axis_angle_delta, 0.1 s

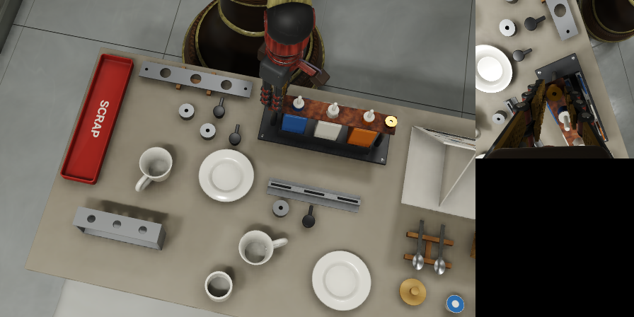R 475 352 153, 0 0 -100, -100 -2 0, 29. Camera 965 582 1221, -29 -19 -94, -57 82 0

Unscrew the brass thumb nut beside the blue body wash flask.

position: -0.1 -0.1 0.0; rotation: 0.12 -0.18 -0.98 1.2; gripper: 1.7
